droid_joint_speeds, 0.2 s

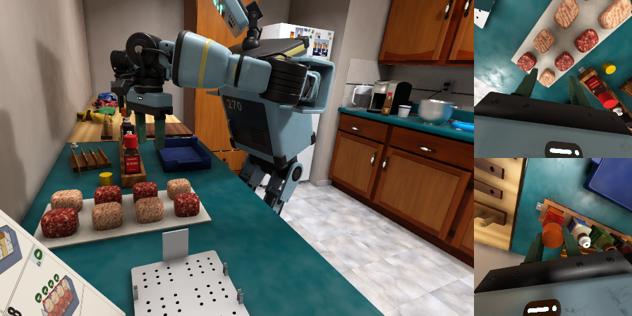R joints 109 64 -79 107 90 -98 -157, 466 -356 168, 1 -2 -100, -35 94 -2, 36. L joints 115 32 -84 77 91 -98 -120, 584 213 191, 0 -1 -100, 26 -97 1, 58. Torso joints 449. Base. Camera 826 826 378, -62 -72 -32, -77 63 7

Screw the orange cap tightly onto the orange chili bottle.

[-0.08, 0.00, -0.03, 0.00, -0.07, 0.09, -0.01, 0.73, 0.00, 0.00, 0.00, -0.01, 0.00, 0.00, -0.01, 0.47, 0.000, 0.000, 0.000, 0.00]
